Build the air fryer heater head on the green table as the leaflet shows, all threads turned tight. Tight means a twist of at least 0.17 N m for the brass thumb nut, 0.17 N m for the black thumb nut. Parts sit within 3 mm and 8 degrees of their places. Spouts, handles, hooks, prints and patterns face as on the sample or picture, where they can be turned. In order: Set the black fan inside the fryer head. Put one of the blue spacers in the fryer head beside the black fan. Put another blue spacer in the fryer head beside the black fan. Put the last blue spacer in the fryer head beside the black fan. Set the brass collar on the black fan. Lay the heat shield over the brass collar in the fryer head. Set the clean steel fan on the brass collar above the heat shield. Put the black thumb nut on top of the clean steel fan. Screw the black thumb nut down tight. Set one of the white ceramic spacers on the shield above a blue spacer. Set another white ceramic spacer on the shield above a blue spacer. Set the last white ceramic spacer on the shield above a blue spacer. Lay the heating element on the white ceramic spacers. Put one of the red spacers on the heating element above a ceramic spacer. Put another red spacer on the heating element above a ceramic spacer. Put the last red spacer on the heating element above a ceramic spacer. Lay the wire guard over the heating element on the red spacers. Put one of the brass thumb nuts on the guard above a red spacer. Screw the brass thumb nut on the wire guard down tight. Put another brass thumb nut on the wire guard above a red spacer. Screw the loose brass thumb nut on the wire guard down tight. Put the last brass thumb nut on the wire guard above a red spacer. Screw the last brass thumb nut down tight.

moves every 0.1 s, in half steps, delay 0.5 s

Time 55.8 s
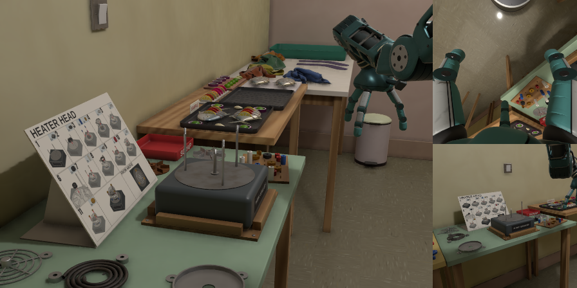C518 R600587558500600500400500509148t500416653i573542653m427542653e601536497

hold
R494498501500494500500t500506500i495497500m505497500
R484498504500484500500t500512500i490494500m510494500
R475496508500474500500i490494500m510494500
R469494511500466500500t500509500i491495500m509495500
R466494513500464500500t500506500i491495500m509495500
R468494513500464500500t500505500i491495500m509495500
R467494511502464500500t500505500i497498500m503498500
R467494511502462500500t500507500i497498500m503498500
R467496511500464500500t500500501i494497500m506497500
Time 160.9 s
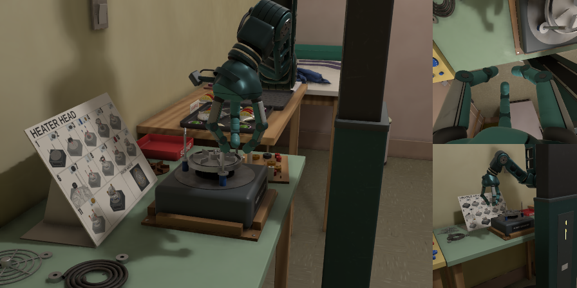C518 R511576479500600500586500552029t500477652i520512653m480512653e538551544

R445498567500538500500
R443498569500538500500
R445498569502538502500
R448498570502538502500
R452498574502538502500
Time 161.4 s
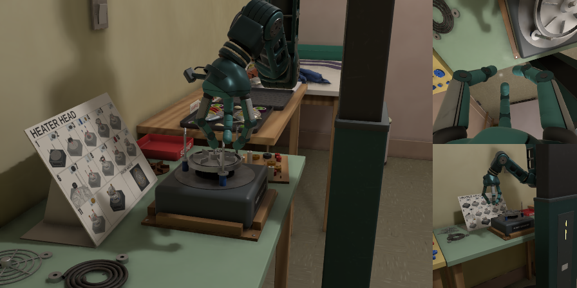C518 R505576486500600500592500539034t500474652i522513653m478512653e539551547

R458498575502538502500
R463500578502540502500
R467500580500540500500
R473498581500538500500
R480498582502538502500
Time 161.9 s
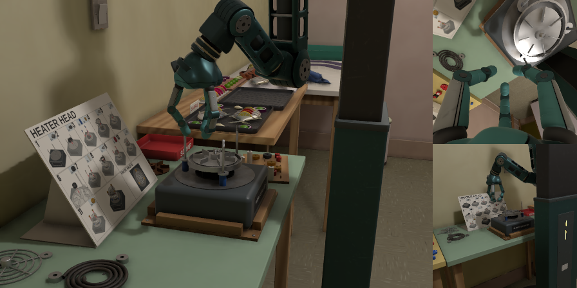C518 R491576504500600499600500505034t500474652i522513653m478513653e545550550

R484500585502538502500
R490500586502538502500
R497500587502538500500
R501500587502538500500
R507500586502538500500
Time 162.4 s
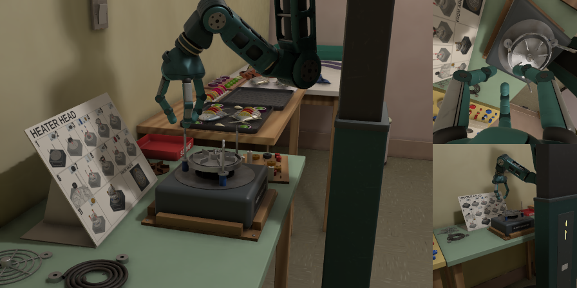C518 R482575525501600499595499470034t500474652i522513653m478513653e550550547

R511500585502538500500
R516500585502538500500
R522500584502538500500
R528500583502538502500
R532500582502538500500
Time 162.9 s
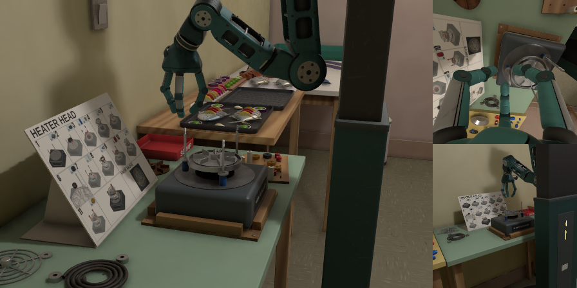C518 R481575548500600499579499439034t500474652i522513653m478513653e553550541

R536502578502538500500
R537506573502538500500
R541514571502538500500
R544518566502540500500
R547524560502540498500
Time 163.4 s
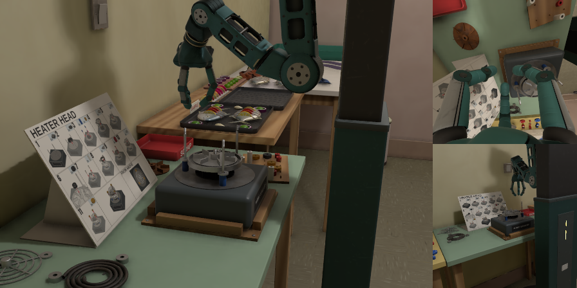C518 R487576570500600499553500415034t500474652i522513653m478513653e551550535

R549530556502538498500
R552536551502538500500
R555540544502538500500
R556548538502538500500
R558552536502538500500
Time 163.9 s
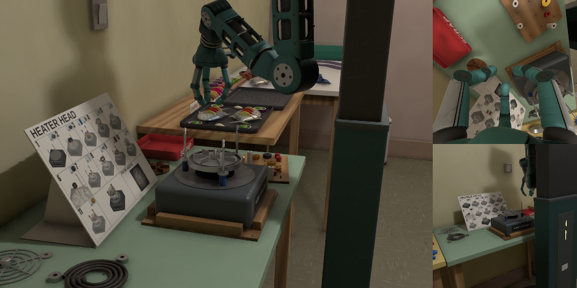C518 R498579589499600499519500402034t500474652i522513653m478513653e546550532

R560554534500538498500
R560556534500538498500
R558556534502538500500
R560556534502540500500
R560556534502540498500
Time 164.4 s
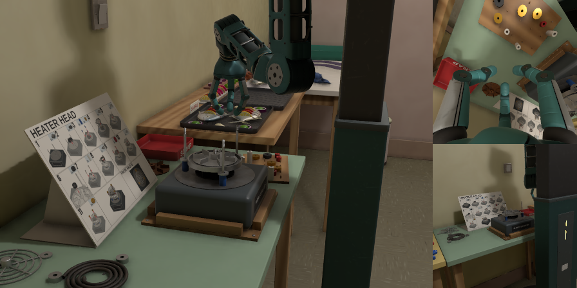C518 R512590601499600500485500401034t500474652i522513653m478513653e543550530

R560556534502538498500
R557554530500536500500
R551548529500532500500
R540536522502526498500
R528524514502518498500
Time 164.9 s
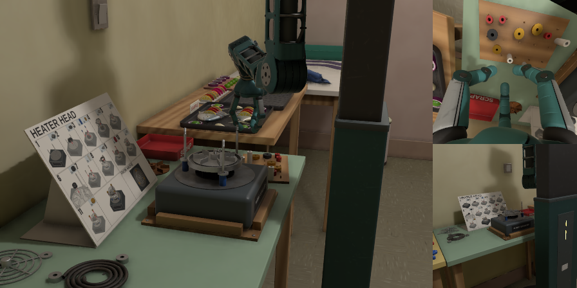C518 R528605610499600499451499413034t500474652i522513653m478513653e540551531

R513512506
R504504501
hold
hold
hold
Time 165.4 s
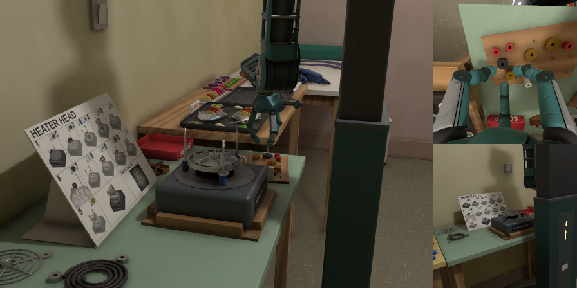C518 R541617617500600500428500430034t500474652i522513653m478513653e537551540

hold
R498500500
hold
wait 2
R500514500
R498526498
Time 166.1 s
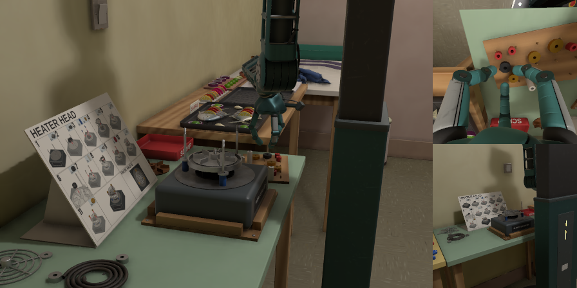C518 R542618618500600500427500432034t500474652i522513653m478513653e537551541

R498534498
R500536500
R500532500
R500524500
R500514500
hold
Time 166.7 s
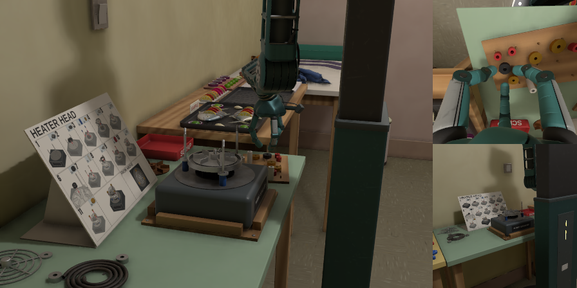C518 R542621618500600500427500432034t500474652i522513653m478513653e537551541

R500500500
hold
Rt500503500i497498500m503498500
Rt500505500i495497500m505497500
hold
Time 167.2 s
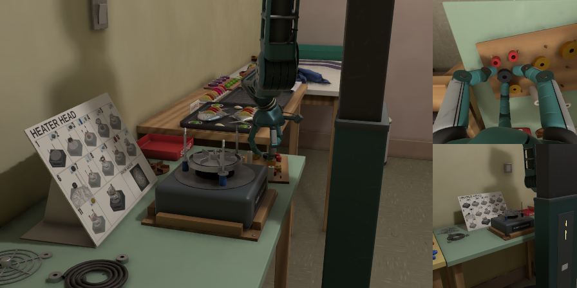C518 R542628618500600500427500432034t500474652i522513653m478513653e537551543

Rt500505500i495497500m505497500
Rt500505500i495497500m505497500
Rt500502499i497498498m503498498
Rt500505497i492495495m508495495
Rt500509495i487492492m513492492
R500498500t500511495i486492492m514492492
R500484500i487492493m513492493
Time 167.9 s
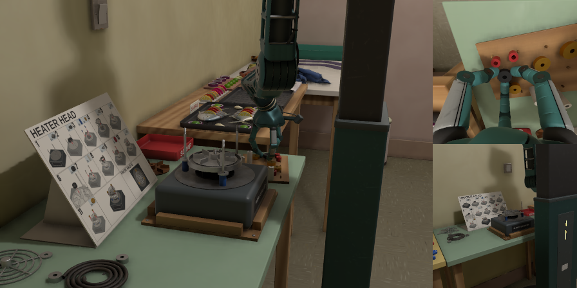C518 R542628618500600500427500432024t500479653i517510653m483510653e537551543

R500470500
R500456500i488493494
R500452500
R500458500
R500470500
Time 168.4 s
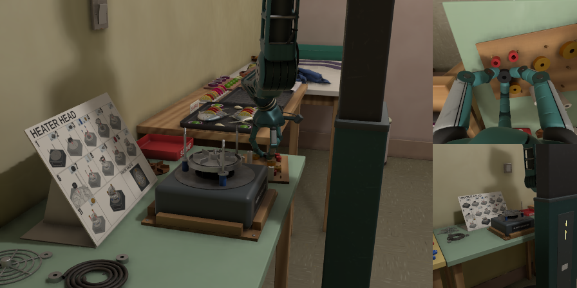C518 R542627618500600500427500432021t500480652i516509652m484509652e537551543

R500484500
R500494500
hold
hold
B500500501
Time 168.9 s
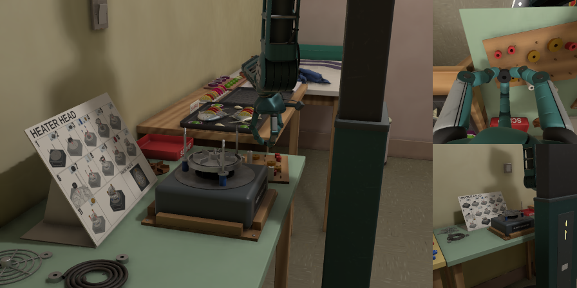C518 R542617618500600500427500432021t500480652i516509652m484509652e537551541

B496500506
B489500516
Ri488492494m512492494 B480500528
R504500497 B472499540
R504498497 B465498551
B459498559
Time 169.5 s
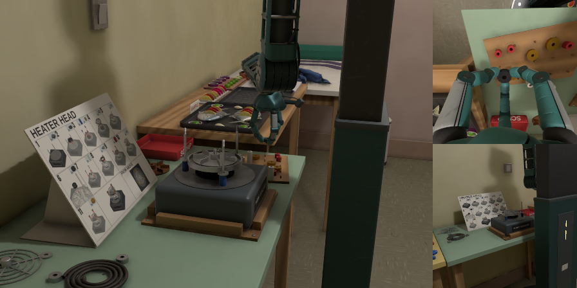C518 R542615618500600500427500432021t500480652i516509652m484509652e537551540

B453497564
Rt500511495i488492494m512492494 B449497571
Ri488492494m512492494 B446496576
Ri488492494m512492494 B443496579
R500500500i488492494m512492494 B442496581
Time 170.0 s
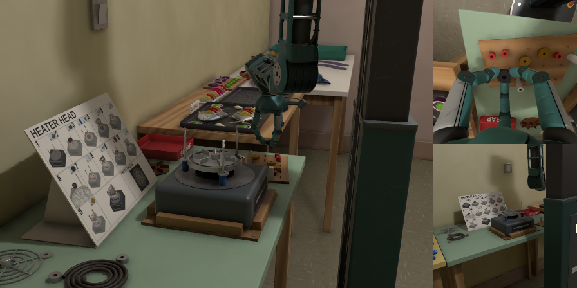C518 R543615612500600500437500422021t500480652i516509652m484509652e547551536

Ri488492494m512492494 B443496580
Ri488491493m512492493 B445496578
Ri488491493m512492493 B447496574
R498502502i489491493m512492493 B451496568
Ri489491494m511492494 B456497561
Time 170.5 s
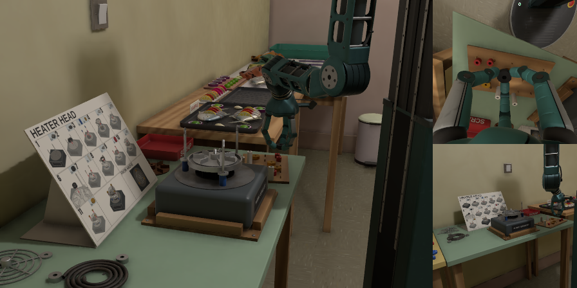C518 R551615601500600500460500408021t500480652i516509652m484509652e574551529

Ri489491494m511492494 B462497551
R498500500i489491494m511492494 B469498541
Ri489491494m511491494 B477498531
Ri489491494m511491494 B485499520
Ri489491494m511491494 B493499509
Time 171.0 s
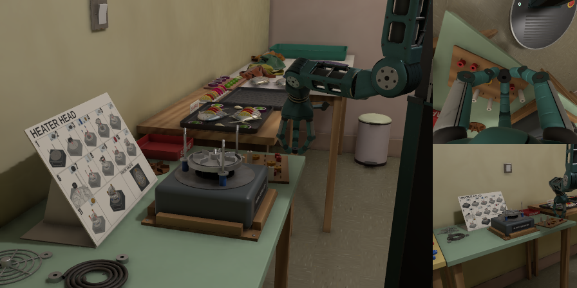C518 R560615593500600500487500401021t500480652i516509652m484509652e603551530

R498500500i489491494m511491494
Ri489491494m511491494
Ri489491494m511491494
Ri489491494m511491494
Ri489491494m511491494
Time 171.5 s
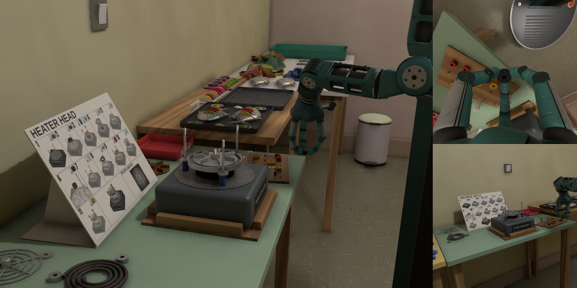C518 R566615591500600500499500400021t500480652i516509652m484509652e618551534

Ri489491494m511491494
Ri489491494m511491494
Ri489491494m511491494
Ri489491494m511491494
Ri489491494m511491494
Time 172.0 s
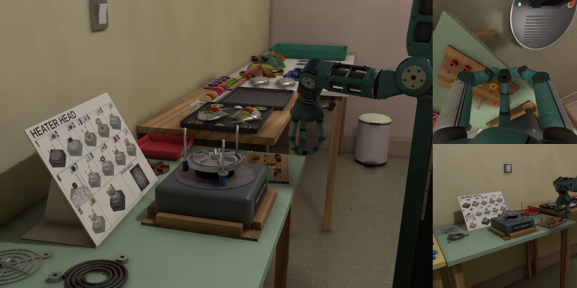C518 R566615591500600500499500400021t500480652i516509652m484509652e618551534

R500494498500498500500i489491494m511491494
R495480493500490500500i489491494m511491494
R487466480500482500500i489490494m511491494
R476458459500476500500i489490494m511491494
R465454442500470500500i489490494m511491494
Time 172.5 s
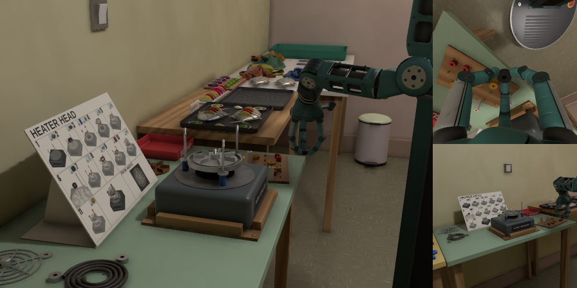C518 R565615591500600500499500400021t500480652i516509652m484509652e618551534

R460452431500466500500i489490494m511491494
R457450427498464500500i489490494m511491494
R453450426498462500500i489490494m511491494
R453452426498462500500i489490494m510491494
R452452424498464500500i489490494m510491494
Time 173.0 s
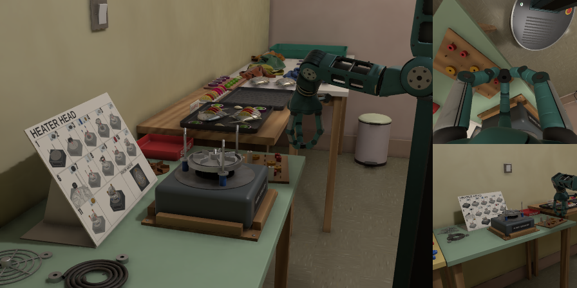C518 R562608585500600500513500401021t500480652i516509652m484509652e620551533

R452452424498464500500i489490494m510491494
R452450424498464500500i489490494m510491494
R453452426500464500500i489490493m510491494
R453454428500464500500i489490493m510491494
R449460431498464498500i490490493m510491494
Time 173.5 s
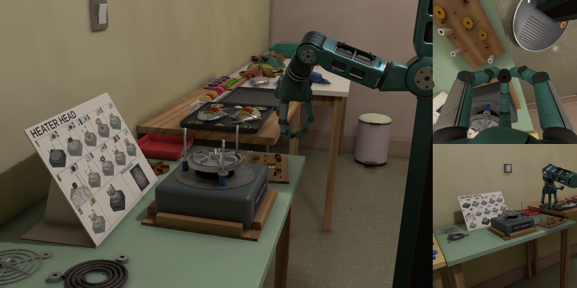C518 R550595566500600501545501411021t500480652i516509652m484509652e621551533

R444470437498464498500i490490494m510490494
R437480443498464500500t500512495i490490494m510490494
R430494450498464500500i490490494m510490494
R425506458498464500500i490490494m510490494
R418518466500464502500t500511495i490490494m510490494
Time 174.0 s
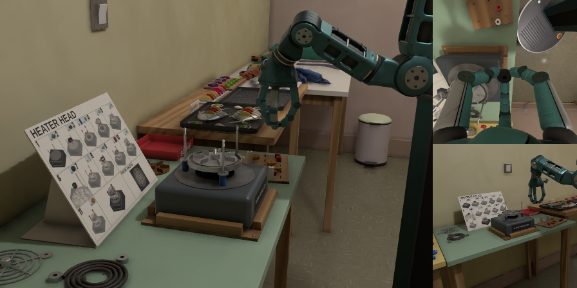C518 R537582546500600501572501431021t500480652i516509652m484509652e612551534

R417524472500464502500i490490494m510490494
R424528477498468502500i490490494m510490494
R435524483498474502500i490490494m510490494
R452518487498482502500i490490494m510490494
R471512492500488502500i490490494m510490494
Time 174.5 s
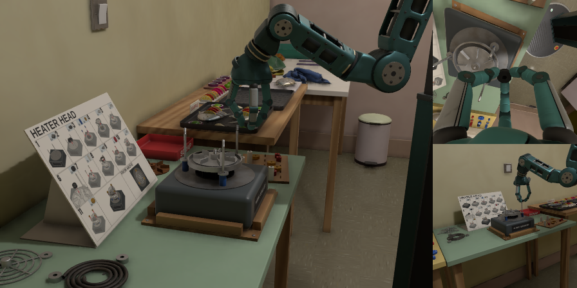C518 R519580532501600500591499458021t500480652i516509652m484509652e597548531

R488506498i490490494m510490494
Ri490490494m510490494
Ri490490494m510490494
Ri490490494m510490494
Ri490490494m510490494
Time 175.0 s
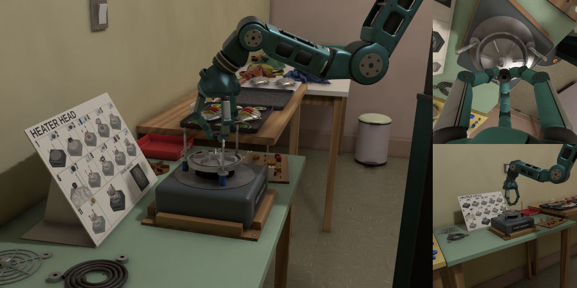C518 R502586527500600500598500481021t500480652i516509652m484509652e584544530

Ri490490494m510490495
Ri490490494m510490495
R502500502i490490494m510490494
Ri490490494m510490494
Ri490490494m510490494
Ri490490494m510490494
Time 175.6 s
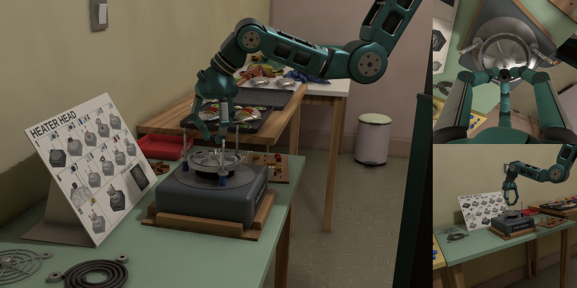C518 R501586527500600500598500483021t500480652i516509652m484509652e583543530

Ri490490494m510490494
R498506502i490490494m510490494
R497514507500500498500i490490494m510490494
R497518507i491490494m510490494
R497518505i491490494m510490493
R500516500i491490494m510490493
R500514500t500512494i491490494m510490494
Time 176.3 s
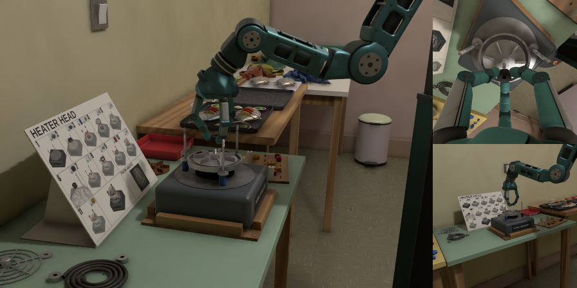C518 R502586527500600500598500482021t500480652i516509652m484509653e583543530

R500512500i490490494m509490494
R502512500t500511495i490490494m509490494
R502510500i490490494m509490494
Ri491490494m510490494
Ri491490494m509490494
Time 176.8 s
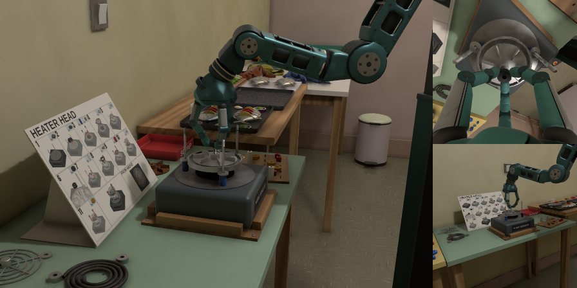C518 R501591528501600500598499482021t500480652i516509652m484509652e583543530

Ri491490494m510490494
Ri491490494m509490494
Ri491490494m509490494
R500500500500516500500i491490494m509490494
R500500500500554500500i491490494m509490494
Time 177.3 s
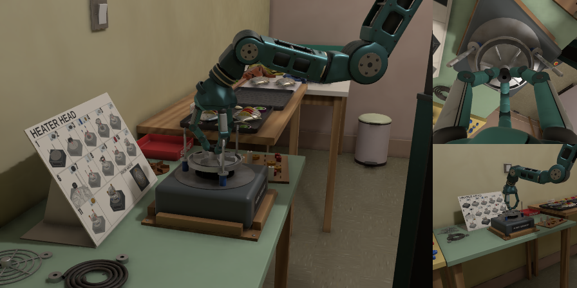C518 R501593528501600500598499482021t500480652i516509652m484509652e584543530

R500500500500588500500i491490494m509490494
R500500500500602500500i491490494m509490494
R500500500500604500500i491490495m510490495
R498500500502606500500i491490495m509490495
R498500500502606500500i491490495m510490495
R498500500500604500500t500512494i491490494m510490494
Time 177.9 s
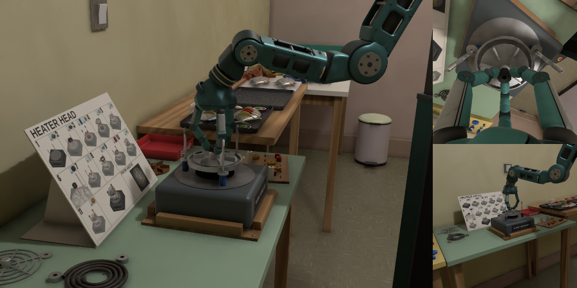C518 R501593528501600500594499466021t500480652i516509652m484509652e583543529

R498500500500604498500i491490494m510490494
R498500500500604498500t500511495i491490494m509490494
R498498502500604500500i491490494m509490494
R498498502502604500500i491490494m509490494
R500498502502588500500i491490494m509490494
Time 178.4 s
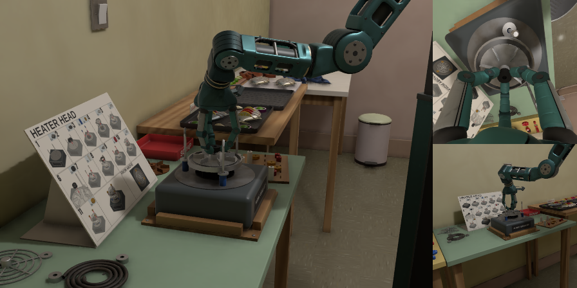C518 R501593528500600500528500404021t500481652i516509652m484509652e570535524

R500498502500550500500i490490494m509490494
Rt500512494i490490494m509490494
Rt500511495i491490494m509490494
Ri490489494m509490494
Rt500507497i494494497m506494497
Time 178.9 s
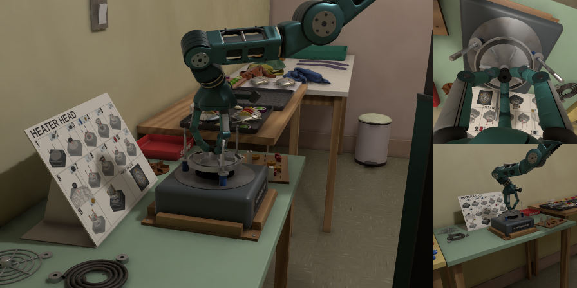C518 R501593528500600500438500421021t500481652i516509652m484509652e553519524

R502498502500498500500t500501500i499499500m501499500
R502498502500492500500t500499500i501500500m499500500
R502500500500480500500t500498500i501501500m499501500
R502500500500462500500t500498499i501501499m499501499
R502500500500432500500t500498499i502501499m498501499
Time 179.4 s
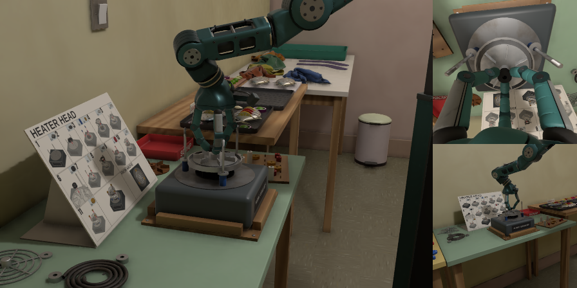C518 R501593528500600500423500437021t500481651i516509652m484509652e549514525

R502502500500410500500t500498500i503502500m497502500
R502500500500400500500i502501499m498501500
R502500500500398500500i502501500m497502500
R502500500500398500500t500499500m498501500
R500500500500398502500t500498501
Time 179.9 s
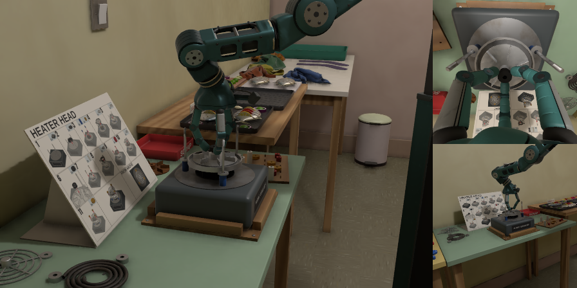C518 R501593528500600500433500426025t500478652i518511653m482510653e552518524

R500500500498398502500
R502500500500398500500
R502500502500398500500
R500500500500398500500
R500500502500398500500
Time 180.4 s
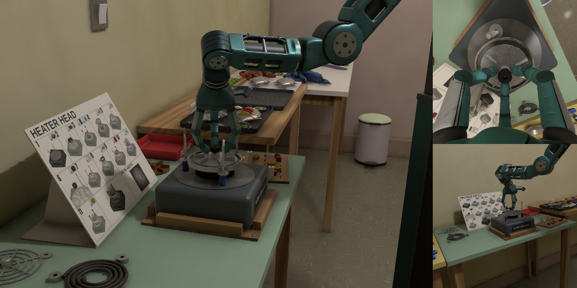C518 R501593528501600500514500401031t500477652i521512652m479512652e568533523

R500500502500414502500
R500500502498452502500
hold
R500500500500498500500
hold
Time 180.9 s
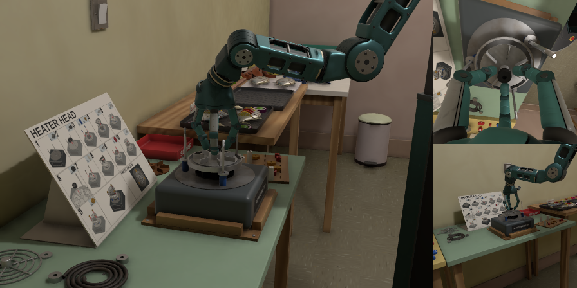C518 R501593528501600500588499452033t500475653i521512652m478512652e581542528

hold
R500502500500502500500t500505500i497498500m503498500
R500502500500504500500
R500500500500506500500t500505500i496498500m504498500
R500500500500506500500t500505500i496498500m504498500
